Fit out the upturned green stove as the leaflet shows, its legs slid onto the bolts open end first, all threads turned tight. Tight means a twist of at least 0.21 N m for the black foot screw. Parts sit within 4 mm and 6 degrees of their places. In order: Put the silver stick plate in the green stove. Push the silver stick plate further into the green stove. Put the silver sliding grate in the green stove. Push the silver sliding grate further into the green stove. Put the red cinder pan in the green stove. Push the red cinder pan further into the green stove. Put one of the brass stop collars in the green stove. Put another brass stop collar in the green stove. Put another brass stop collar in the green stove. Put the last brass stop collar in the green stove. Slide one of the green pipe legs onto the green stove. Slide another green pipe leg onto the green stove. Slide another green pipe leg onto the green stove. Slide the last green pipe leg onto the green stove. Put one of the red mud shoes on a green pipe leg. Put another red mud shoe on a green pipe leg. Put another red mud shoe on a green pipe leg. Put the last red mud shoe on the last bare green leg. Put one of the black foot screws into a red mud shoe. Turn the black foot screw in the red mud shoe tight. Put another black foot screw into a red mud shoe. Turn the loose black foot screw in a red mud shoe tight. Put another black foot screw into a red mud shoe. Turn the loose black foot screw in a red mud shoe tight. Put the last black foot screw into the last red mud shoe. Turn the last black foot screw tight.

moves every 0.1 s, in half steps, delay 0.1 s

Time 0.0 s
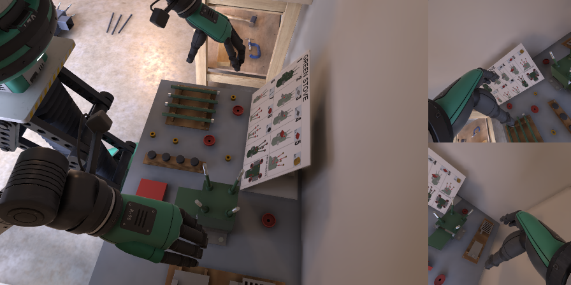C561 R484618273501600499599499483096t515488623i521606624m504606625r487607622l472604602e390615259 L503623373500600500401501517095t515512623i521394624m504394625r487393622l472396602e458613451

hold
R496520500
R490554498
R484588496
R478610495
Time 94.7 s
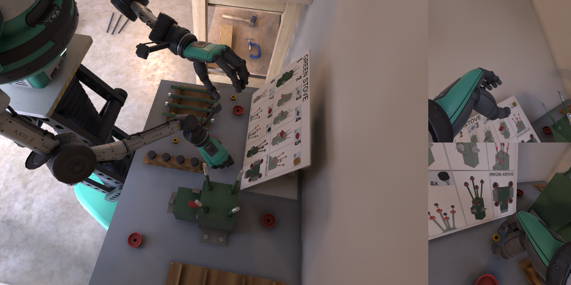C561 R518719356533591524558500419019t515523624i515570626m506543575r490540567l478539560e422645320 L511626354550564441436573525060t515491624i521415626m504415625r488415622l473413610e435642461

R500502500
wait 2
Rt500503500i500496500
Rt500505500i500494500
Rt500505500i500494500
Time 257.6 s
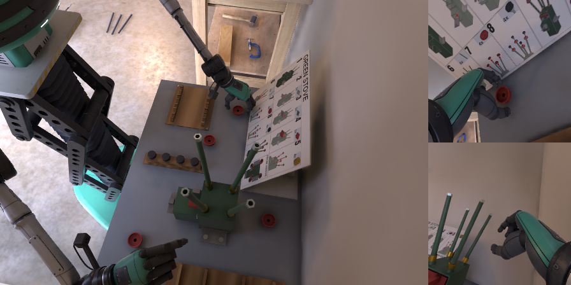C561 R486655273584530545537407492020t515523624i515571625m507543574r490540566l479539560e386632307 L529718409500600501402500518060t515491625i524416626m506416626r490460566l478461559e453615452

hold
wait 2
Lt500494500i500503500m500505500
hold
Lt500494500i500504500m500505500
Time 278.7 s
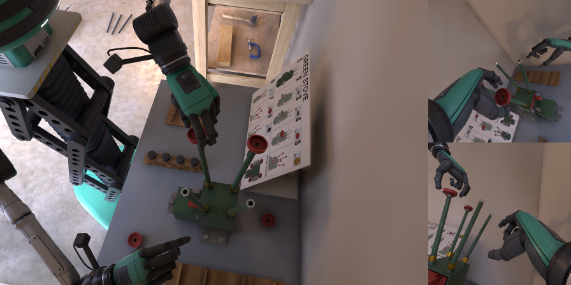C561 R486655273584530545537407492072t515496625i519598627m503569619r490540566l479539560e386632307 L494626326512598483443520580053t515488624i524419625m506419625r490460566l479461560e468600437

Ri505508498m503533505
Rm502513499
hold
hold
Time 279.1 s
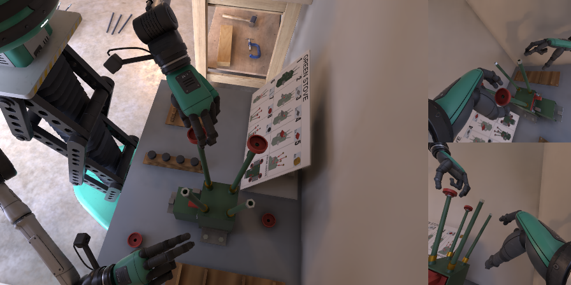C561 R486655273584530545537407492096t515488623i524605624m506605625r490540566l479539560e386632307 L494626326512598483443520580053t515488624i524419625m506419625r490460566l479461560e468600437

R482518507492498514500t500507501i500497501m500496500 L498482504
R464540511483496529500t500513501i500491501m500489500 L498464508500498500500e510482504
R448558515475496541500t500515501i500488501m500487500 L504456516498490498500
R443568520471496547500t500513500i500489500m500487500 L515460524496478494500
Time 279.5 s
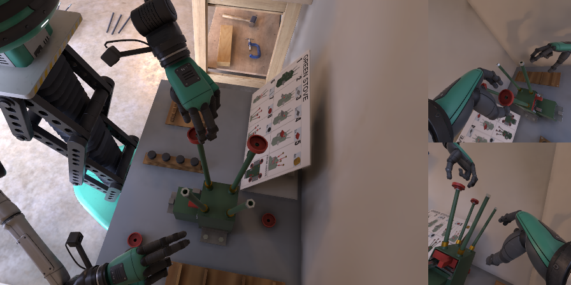C561 R479664276576550542554416503081t515500624i523596626m506596625r490540566l479539560e377631306 L494620327513598483441521578053t515488624i524419625m506419625r490460566l479461560e469598438

R439572522469494549500t500506500i500490499m500488500 L535490535492460488500
R441574524469494551500t500505500i500491500m500495500 L549520543488446484500
R443574522469496551500t500503500i500496500m500496500e433472480 L553536550483444480500
R443574522469496549500t500505500m500499500 L550538555479446475500
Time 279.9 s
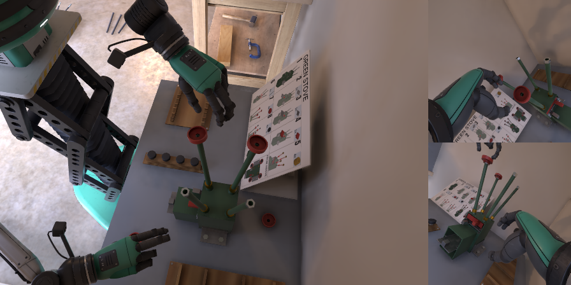C561 R464684280545585526583449524062t515508624i523585626m506586625r490540566l479539560e361626304 L506623338532593481419538545053t515488624i524419625m506419625r490460566l479461560e465604442

R443574524469494549500t500509500i500499500m500497500r500501498l500500498 L542538557477450467500e463542529
R443576524469494551500t500502500m500499500r500501500l500500499 L536538557473458459500e459538531
R445576524469494549500t500498500l500500501 L524544553469470453500e453540537
R451576521473496543500r500500501l500500501 L509550544467484449500e451538537
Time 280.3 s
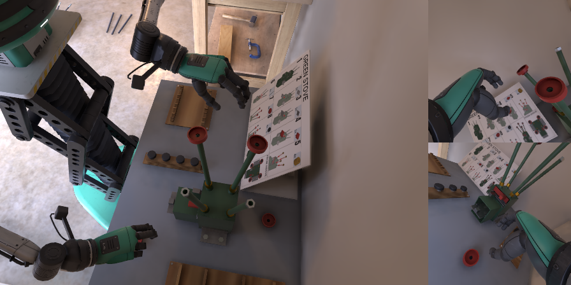C561 R450701285510599506593489534058t515511624i523584625m506584625r490541566l479539559e354619297 L514630349564573475427568512053t515488624i524419625m506419625r490460566l479461560e457612449

R468564513483498529500t500497500 L491562528465504449500e457530533
R486546504490498514500 L472572511467520453500e465522525
R496524502 L452584495471536461500e474516511
L436592484475548469500e486512498
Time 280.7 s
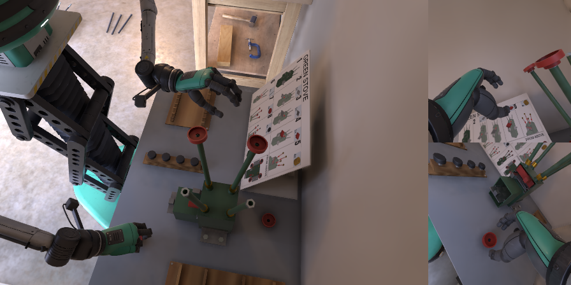C561 R447710286500600500593500536060t515510624i523584625m506584625r490540566l479539560e356621297 L509642350576544452451587502053t515488624i524419625m506419625r490460566l479461560e449617454

R500500500 L434584484483546478500e496508488
L446566486490538488500
L470536491494522494500
hold
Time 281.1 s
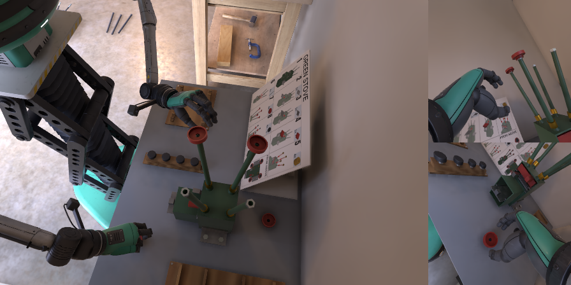C561 R447710286500600500593500536060t515510624i523584625m506584625r490540566l479539560e356621297 L497656346564530429463593505053t515488624i524419625m506419625r490460566l479461560e448619451

hold
hold
hold
R500508502
R498518504
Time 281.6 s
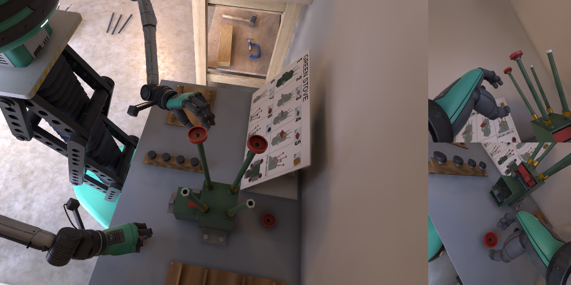C561 R447710286500600500593500536060t515510624i523584625m506584625r490540566l479539560e356621297 L497656346564530429463593505053t515488624i524419625m506419625r490460566l479461560e448619451

R498528504500502500500
R498530502
R500526502
R500520502
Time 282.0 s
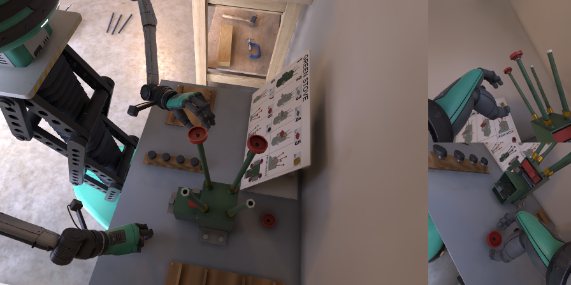C561 R447717286500600500594500535060t515510624i523584625m506584625r490540566l479539560e359623299 L497656346564530429463593505053t515488624i524419625m506419625r490460566l479461560e448619451

R500510500
R500502500
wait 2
Rt500505500i500495500m500495500
hold
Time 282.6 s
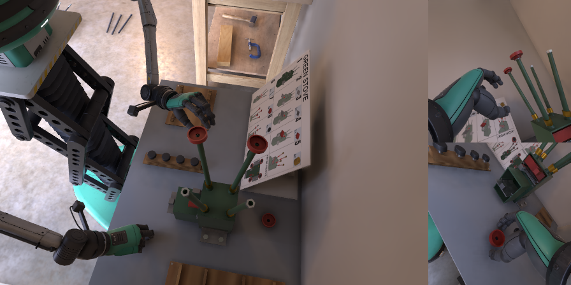C561 R447718286500600500594500535060t515510624i523584625m506584625r490540566l479539560e359623299 L497656346564530429463593505053t515488624i524419625m506419625r490460566l479461560e448619451

Rt500505500i500495500
Rt500504500i500495500m501495500
Rt500504500i500495500
Rt500504500i500495500m500495500
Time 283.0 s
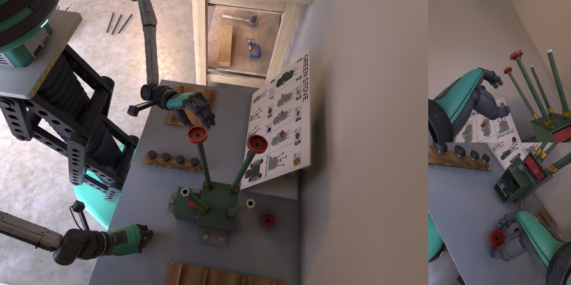C561 R447718286500600500594500535047t515516624i523577626m506577625r490540566l479539560e359623299 L497656346564530429463593505053t515488624i524419625m506419625r490460566l479461560e448619451

Rt500504500i500495500m500495500
Rt500504500i500495500m500495500
Rt500499500i500494500m500499500
Rt500505499i500498499m500499499
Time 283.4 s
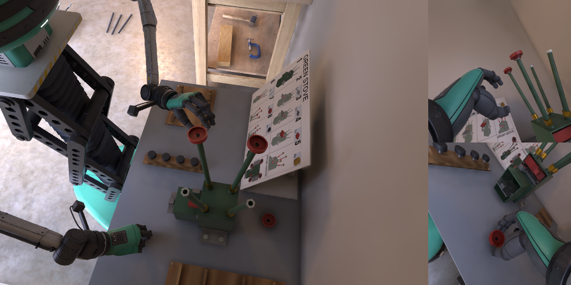C561 R447718286500600500594500535040t515518625i524572626m507573625r490540566l479539560e359623299 L497656346564530429463593505053t515488624i524419625m506419625r490460566l479461560e448619451

Rt501514497i499495498m500495498r500500498l500501498
Rt502522495i499492498m500491497r500500497l501500497
Rt501516497i499493499m500493499l501500497
Ri499492498m499492498r500500497l501501498
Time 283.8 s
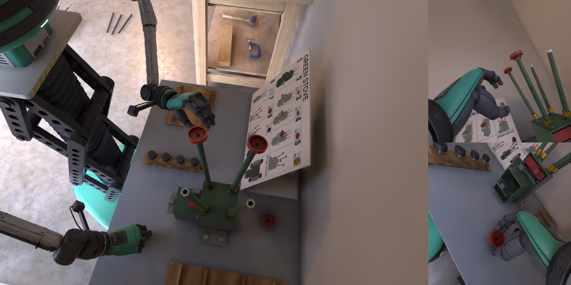C561 R446718286500600500594500535037t515520624i524572625m507573625r490540564l479539557e359623299 L497656346564530429463593505053t515488624i524419625m506419625r490460566l479461560e448619451

Rt501515497i499491498r500500497l501500498
Rt501516497l500500498
Rr500500497l500500498
R500490500
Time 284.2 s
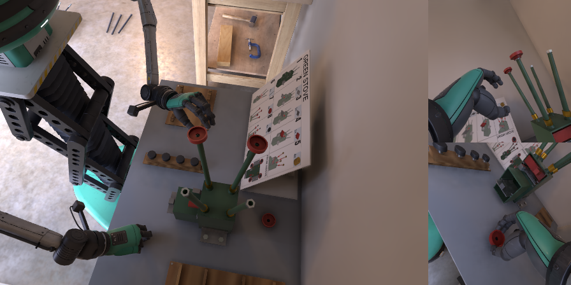C561 R447718286500600500594500535037t515520624i524572625m506572625r490540560l479540554e359623299 L497656346564530429463593505053t515488624i524419625m506419625r490460566l479461560e448619451

R500472500r500500497l500501498
R502446498502500498500
R506420498502500496500
R512400500504500494500t501518497m501492498r499501499l500501498e464474491
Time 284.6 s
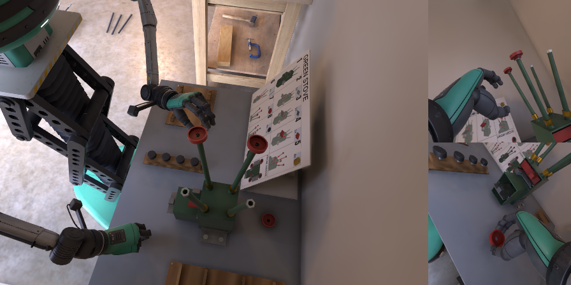C561 R447707286502600501594498535037t515520624i524572625m506572625r491540558l479541552e354620297 L497656346564530429463593505053t515488624i524419625m506419625r490460566l479461560e449619451

R518388499506500490500t501520496i499490498m501491497
R522380499508500486500t502522495i499489498m500489497r500501499
R524376499510500484500r500501499
R526376497510502486500
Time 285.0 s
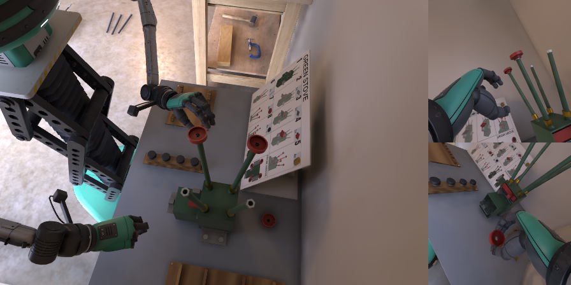C561 R452681286512599505593487534036t515520624i524571625m506572625r490541557l478541551e347613294 L497656346564530429463593505053t515488624i524419625m506419625r490460566l479461560e448619451

R526378499508502486500r500502499
R528380499508500484500
R536382499510500484500
R546386501510500486500
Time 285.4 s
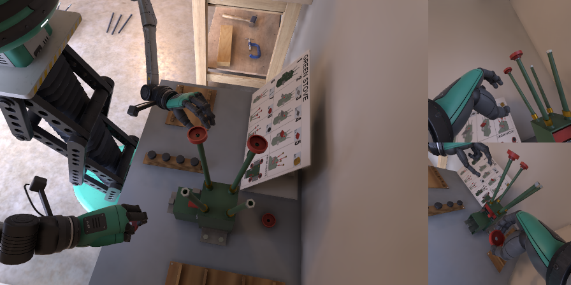C561 R457658287521597510591476533036t515520624i524571625m506572625r490543556l478541551e345610292 L497656346564530429463593505053t515488624i524419625m506419625r490460566l479461560e448619451

R558390500508500484500
R570398500508500484500 L500500500
R580406502510500484500
R586412502510502484500
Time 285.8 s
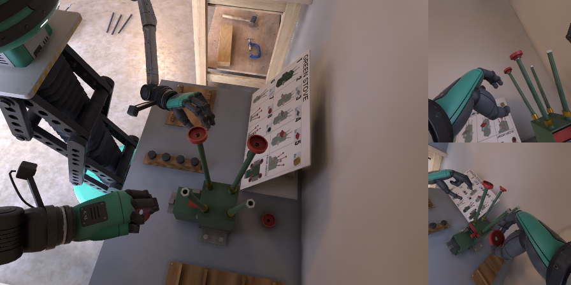C561 R474632287534593517587462531036t515520624i524571625m506572625r490543556l478541551e356612284 L497656346564530429463593505053t515488624i524419625m506419625r490460566l479461560e448619451

R590416503508502484500
R576442504506502488500
R550486505504500492500
R524510505
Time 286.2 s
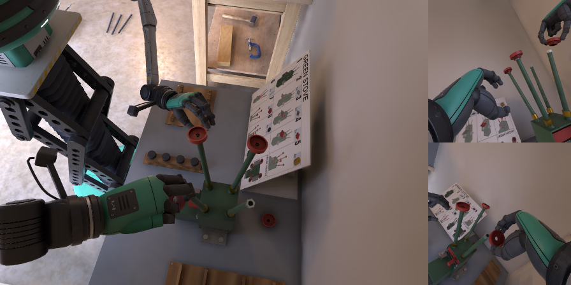C561 R489620288541589520584455528036t515520624i524571625m506572625r490543556l478541551e370612276 L497656346564530430462593505053t515488624i524419625m506419625r490460566l479461560e448619451

R508510504
hold
hold
hold
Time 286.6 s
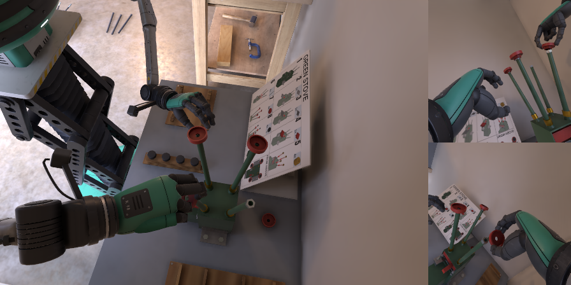C561 R491622289542588521584453528036t515520624i524571625m506572625r490543556l478541551e370613277 L497656346564530429463593505053t515488624i524419625m506419625r490460566l479461560e448619451

R498500502500500498500
R496502504
R494502508
R492502508
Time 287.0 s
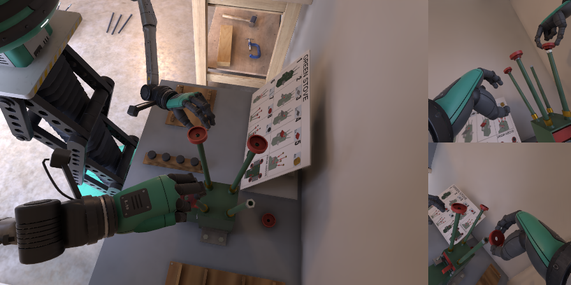C561 R490622289543588521583453528036t515520624i524571625m506572625r490543556l478541551e369613278 L497656346564530429463593505053t515488624i524419625m506419625r490460566l479461560e448619451

R492502508500502500500
R492504508
R494504508500500498500
R494504508
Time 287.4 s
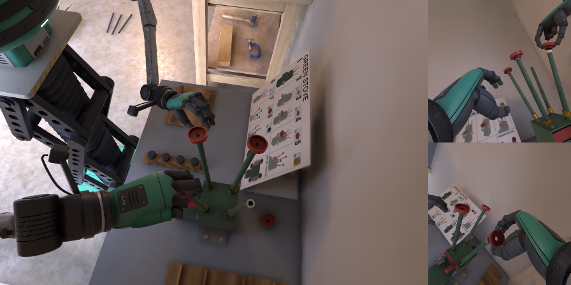C561 R489623291543588521584452528036t515520624i524571625m506572625r490543556l478541551e367614279 L497656346564530429463593505053t515488624i524419625m506419625r490460566l479461560e448619451

R494504508
R496506508498500500500
R500506506498500502500
R506504504498500504500
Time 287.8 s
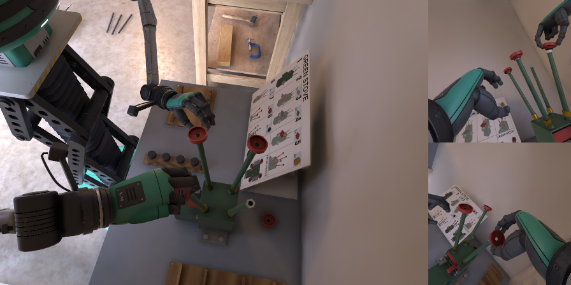C561 R488624293544588520583452528036t515520624i524571625m506572625r490543556l478541551e366614280 L497656346564530429463593505053t515488624i524419625m506419625r490460566l479461560e448619451

R508500504496500512500t501522494i498489497
R508498504493498520500
R510500504491498522500
R510502502491498524500
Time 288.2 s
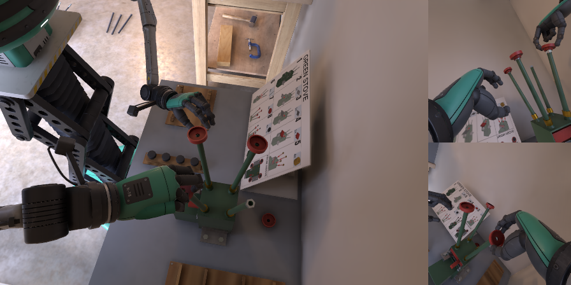C561 R489625293534593517588463531036t515520624i524571625m506572625r490543556l478541551e372611274 L497656346564530429463593505053t515488624i524419625m506419625r490460566l479461560e448619451

R506502504493498524500
R504500504493500520500
R504500500494500512500
hold
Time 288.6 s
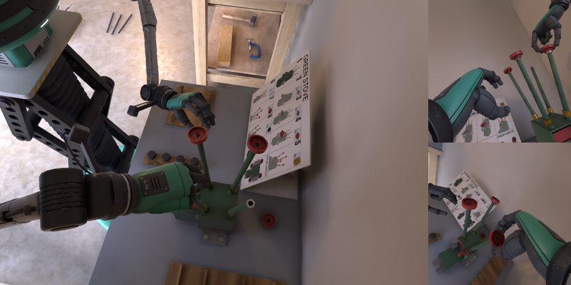C561 R490626294518598511592479533036t515520624i524571625m506572625r490543556l478541551e380606268 L497656346564530430463593505053t515488624i524419625m506419625r490460566l479461560e448619451

hold
hold
Rt500515497i499493499m501493498
Rt500503500i500498500m500498500
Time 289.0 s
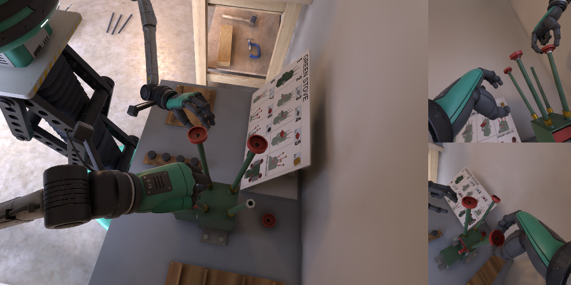C561 R490626293517598511592480533036t515520624i524571625m506572625r490543556l478541551e380606268 L497656346564530429463593505053t515488624i524419625m506419625r490460566l479461560e448619451

Rt500499500i500501500m500501500
Rt500499500i500501500m499501500
Rt500499500i500502500m500502500
Rt500498500i500502500m500503500
